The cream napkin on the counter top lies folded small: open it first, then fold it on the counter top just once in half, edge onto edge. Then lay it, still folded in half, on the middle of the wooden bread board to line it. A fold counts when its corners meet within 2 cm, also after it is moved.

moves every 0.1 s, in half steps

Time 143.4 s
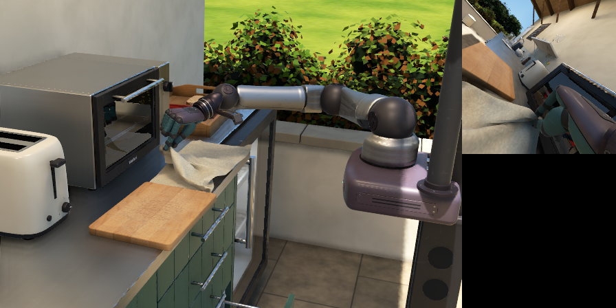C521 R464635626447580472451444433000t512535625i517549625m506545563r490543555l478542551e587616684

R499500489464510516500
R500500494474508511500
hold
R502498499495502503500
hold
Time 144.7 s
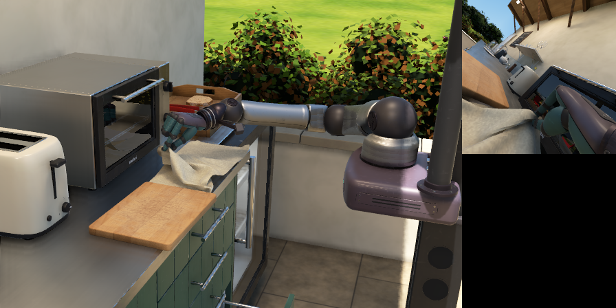C521 R463635624439568460453428448000t512535625i517549625m506545563r490543555l478542551e590630682

hold
hold
R496510499504498499500
R492522498507496496500
R490532497509494492500
R490532499511494491500
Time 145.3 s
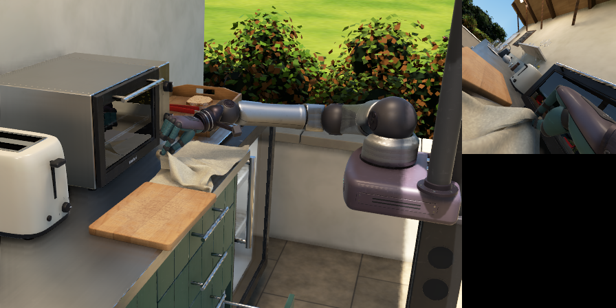C521 R462639624441571461453431445000t512535625i517549625m506545563r490543555l478542551e588629682

R494530507512494489500e481482501
R497524516516496488500e484474504
R501520525517496486500e488462507
R504516530519496487500e487452509
R504514535521494485500e490450507
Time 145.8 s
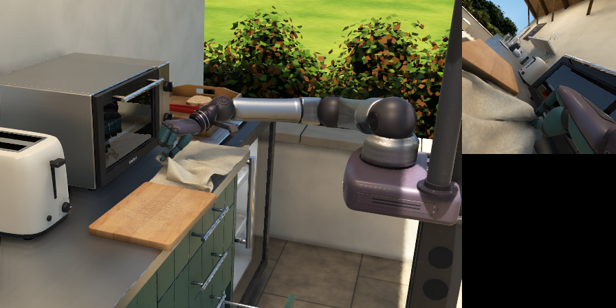C521 R461644627448579467449441437000t512535625i517549625m506545563r490543555l478542551e586623683

R507514533521494485500e488448507
R507512533522494483500e488448505
R510512530524496482500
R512512531524496482500
R512512529523496484500
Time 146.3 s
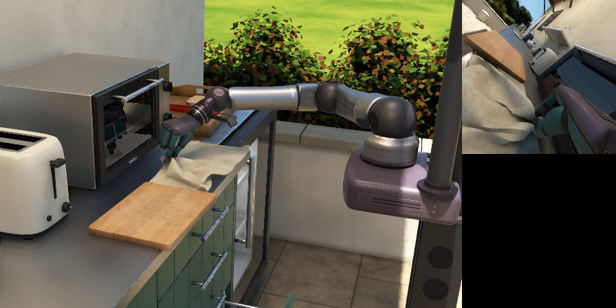C521 R463647634459589478446457427000t512535625i517549625m506545563r490543555l478542551e583612684

R509508519516496488500
R505504510
hold
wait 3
R502496499t503507498i500497499m500500502r500499502l500499501
Rt503493499i499514501m500499507r500498506l501498505
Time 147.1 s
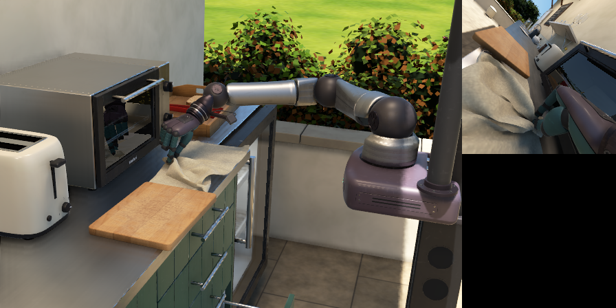C521 R464648637464592484445466424000t512535625i517549625m506545563r490543556l478542551e582608684

R502494499t503483499i498524501m500500508r500499506l501497506
Rt502481500i498527500m500500506r500498508l501498507
R501494496t500487500i499518499m500501503
R503486490506502495500m500500502l500500502
R503478484510502493500i500502500m500499503l500500501
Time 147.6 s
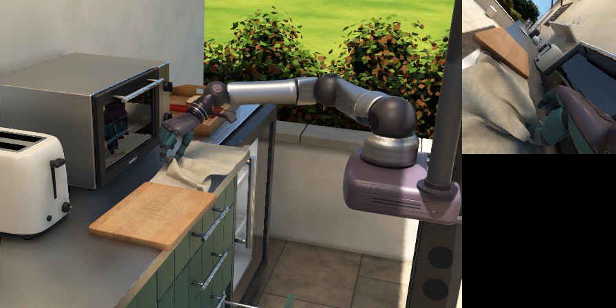C521 R464648637464592484445466424027t515518624i515576625m506545571r490540565l479539559e582606684

R502472478516504488500r500500501
R501474469517506484500
R501480454517512478500
R499484439517516470500
R500488429518520466500e437384446
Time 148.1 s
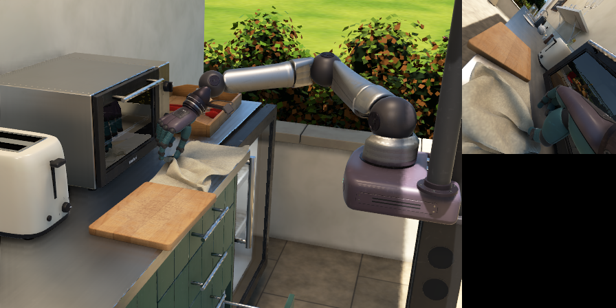C521 R465644632474596495439480424028t515517624i515577625m507543574r490540566l479539559e576588680

R500490429518522466500
R501492448513516477500
R502494471508510488500
hold
hold
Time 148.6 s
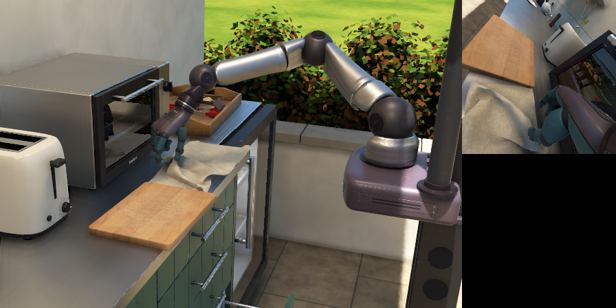C521 R465642622492599506428499430028t515517624i515577625m506543574r490540566l479539559e567574672

hold
hold
R497516503494500498500
R494532507490500499500
R493540508488500499500
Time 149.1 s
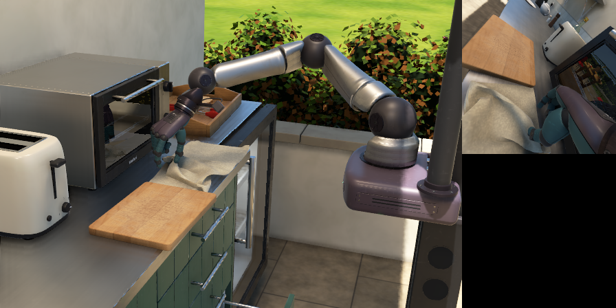C521 R465644622493600504428498430028t515517624i515577625m506543574r490540566l479539559e567576672

R494538507
R497530503
R500526500
hold
R502508501
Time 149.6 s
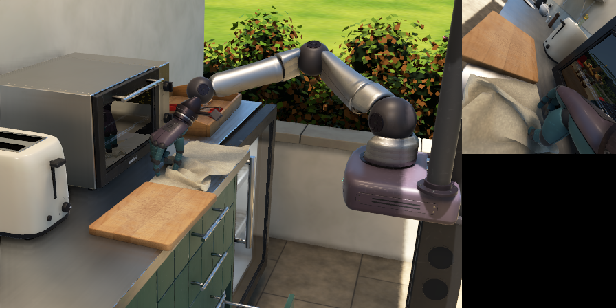C521 R464651622493600500428495430028t515517624i515577625m506543574r490540566l479539559e566581674

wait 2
R502502501498502499500t500501500i500499500
R499500504497514497500t500505500i500495500
R496500507495528494500
R495500509496538493500i500496500
R495500509495544494500t501507499i501493499r500500499e498448479
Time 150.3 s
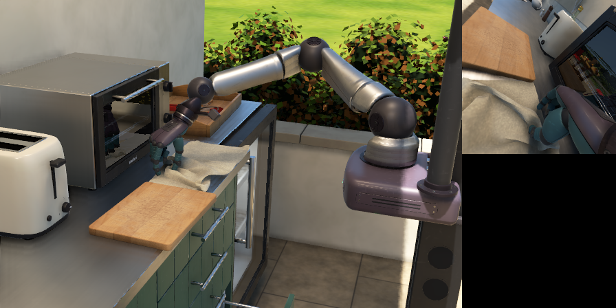C521 R463651624496600499421496439022t515521624i515572625m507543574r490540566l479539559e565577672

R498500508497546497500t500502500i500499500r499500500
R498500508498546499500t501507499i501492499m500500499r500500499l500500499
R500498508500546500500t499498501i499502501m499500500r500500501l501500500
R501500511500546500500i499502500
R503498511500548500500m500500501l500500501
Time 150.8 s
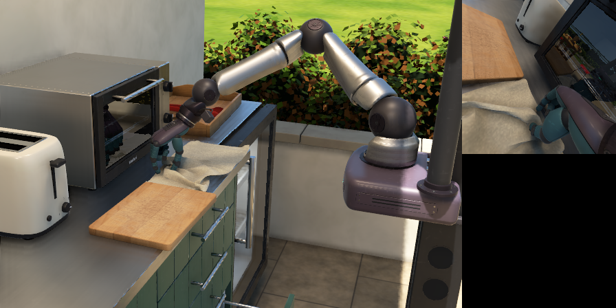C521 R463651625497600499406497467017t515525624i515569626m506543574r490540566l479539559e564562664

R503500511500548500500t500497501
R505500512499548502500t500496500
R505500510499544502500
R506498508499532502500
hold
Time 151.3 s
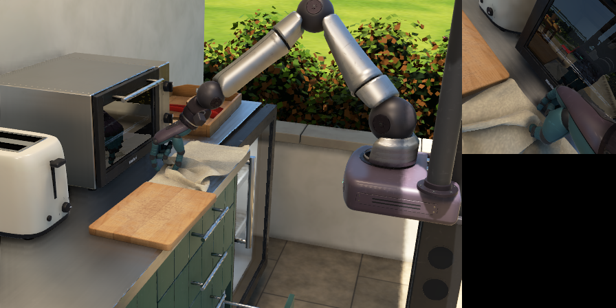C521 R463651627497600499400497498019t515523624i515571625m506543574r490540567l478539560e560545645

hold
hold
hold
hold
R504500499t500504500i500496500
R506500500t500505500
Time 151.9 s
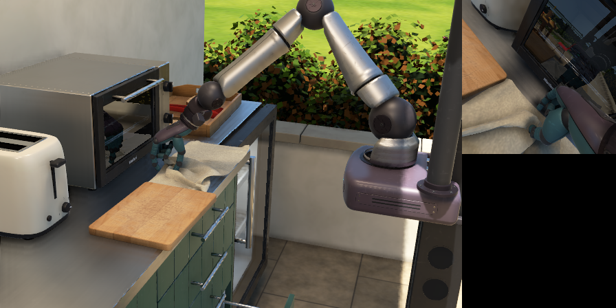C521 R463651628497600500400497501021t515521624i515571625m506543574r490540567l478539560e560544642

R508500500i500496500
R508500500t500504500i500496500
R508498500t500504500i500496500
R508498500t500504500i500496500
R508498500t500504500i500495500
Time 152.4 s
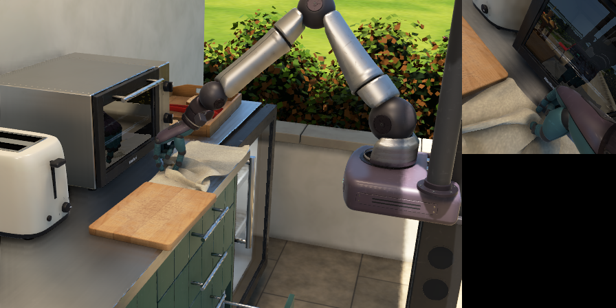C521 R465651628497600500400497501010t515529624i515564625m506543574r490540567l478539560e560543642

R508500500t500504500i500495500
R510500501t500504500i501495500
R510500501t500504500i501495500
R510498501t500504500i501495500
R508498500t500504500i500495500
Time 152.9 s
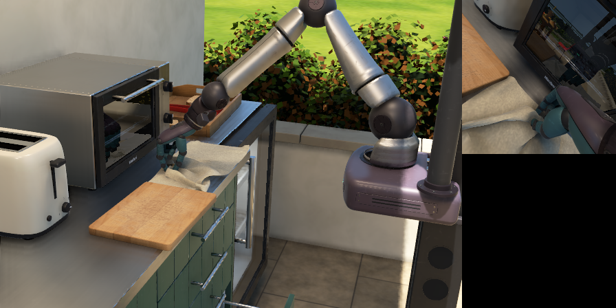C521 R466651628497600500400497501001t515534624i516557626m506543574r490540567l478539560e561542641

R508498500t500504500i500495500
R506496500t500504500i501495500
R506496500t500504500i501495499e504498501
R506496500t500504500i501494498e503498503
Rt500505500e503500503
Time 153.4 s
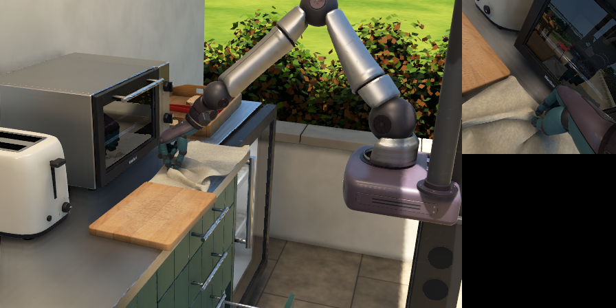C521 R467651628497600500400497501000t515538625i517552626m506543574r490540567l478539560e562541641

Rt500507500
Rt500506498i500496499r500500499
Rt501510496i501491497m500500498r500500498l501500498
Rt501514495i502487496m500500497r500500497
Rm500500497r500500497l501501497
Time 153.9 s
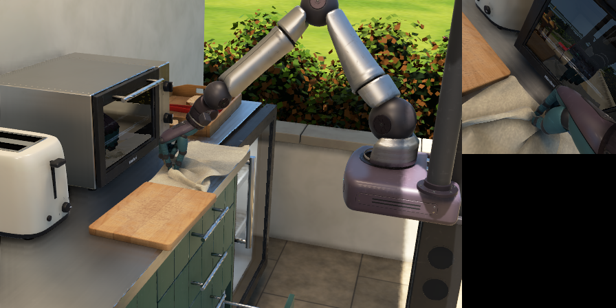C521 R467651628497600500400497501000t515538625i517552626m506543573r490540565l479539558e562541641

Rm500500497r500500497
Rm500500497r500500497l501500497
Rm500500497r500500497l500500498
R502498501m500500497r500500497l500500498
Rm500500497r500500497l500500498
R503498503m500500497l500501498
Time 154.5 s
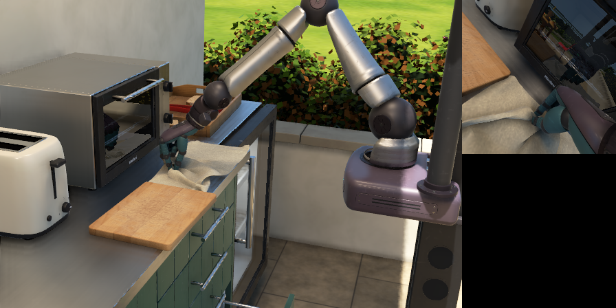C521 R467651628497600500400497501000t515538625i516552626m506544567r490540560l479540554e562541641

Rm500500497r500501497l500501498
Rm500500497l500501498
Rm500501498
Rm500501498r500501499l500501499
Rm500501499l500501499
R501490498498502501500r499502499
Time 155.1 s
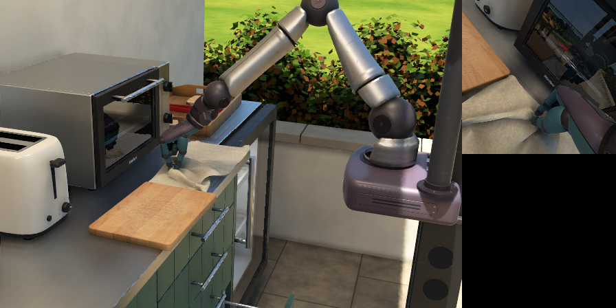C521 R467651628497600500400497501000t515538625i516552626m506545563r490541556l478542551e562541641

R500478500492504500500
R498464499485506500500
R498456499481506501500
R495454496479506500500
R492456491479508500500
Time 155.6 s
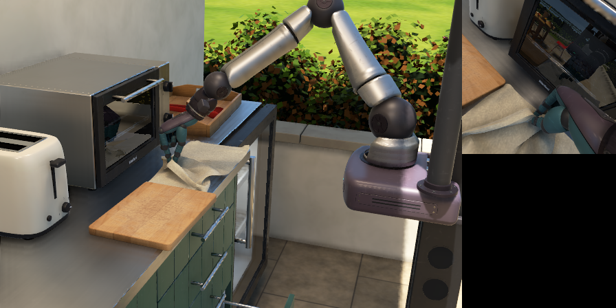C521 R466644627496599489400497505000t515538625i516552626m506545563r490543556l478542551e567543649

R487460481479510500500
R481464472480512503500
R476472462482512503500e489502495
R475482457485514502500e480498482
R475492457489512501500
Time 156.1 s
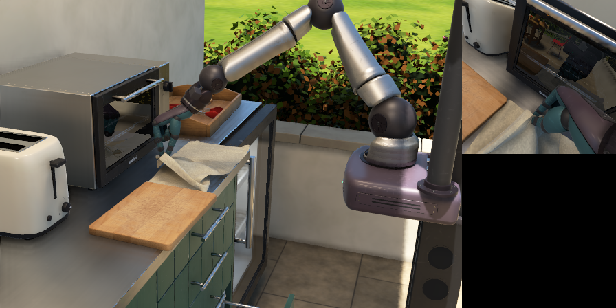C521 R462638620494597477401497514000t515538625i516552626m506545563r490543556l478542551e567545650

R477502458494512500500
R484506464498508501500
R490506476
hold
hold
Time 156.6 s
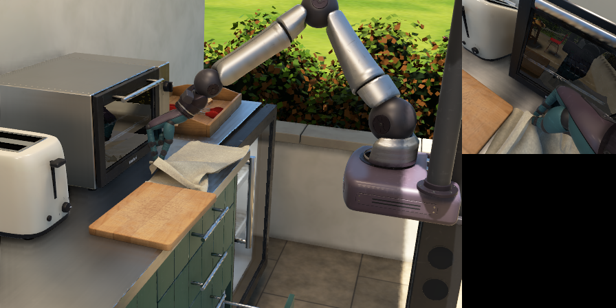C521 R459639615493597476402497518000t514538625i516552626m506545563r490543556l478542551e563543644

hold
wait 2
R500504487
R495510476
R493518467502500501500
R491520466504500499500
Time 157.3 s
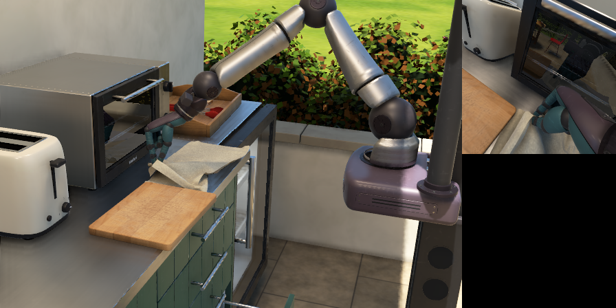C521 R458640612493597476402497518000t514538625i516552626m506545563r490543556l478542551e560542641

R494522471506500500500
R497524476507500498500
R500526485511500497500
R502528492516502496500
R503528497520502497500
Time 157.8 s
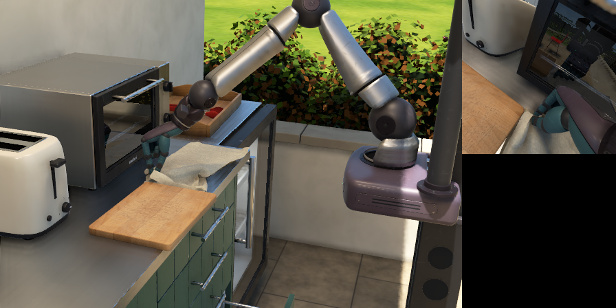C521 R457645608494598481402498518000t514538625i516552626m506545563r490543556l478542551e555541631

R504526499520500497500
R504518499
hold
hold
hold
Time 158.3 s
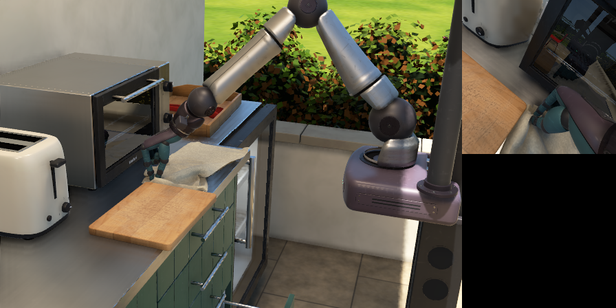C521 R457650608496599490402497518000t515538625i516552626m506545563r490543556l478542551e552540622

hold
Rt501514495
R502496501t501507497i501495498m500500502r500500502l500499501
Rt501493499i499512501m500499507r500499503l501499503
R501494502t501485499i499519500m500499507r500498508l501497506
R503488503t500482499i498523500m500500506r500499505l501498507
R503480503t500487500i499513499m500500502
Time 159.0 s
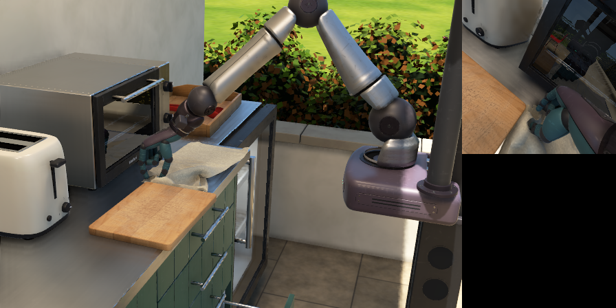C521 R457649608496599491402497518018t515524624i515571626m506544570r490541563l479539557e552540623

R510470503502500501500t500495500i500504499m500500502r500500502
R516462501504498499500m500500502r500500502l500500502
R529452500509494498500i500499500m500500503r500500502
R542444500511490497500m500500503r500500502
R562448502511482497500
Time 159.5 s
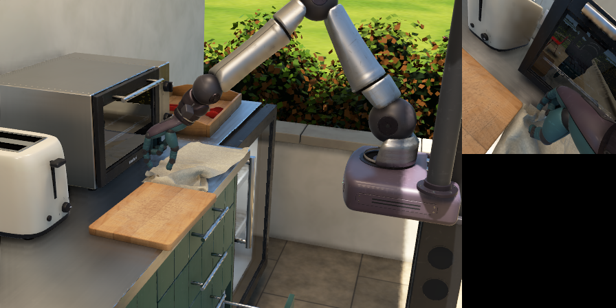C521 R462640608497600495401497515021t515522624i515572625m507544574r490541565l478539560e558536624

R580456503509476497500r500499501
R594466505507472496500e579468542
R594474505507470498500e579474544
R570482502
R541490502
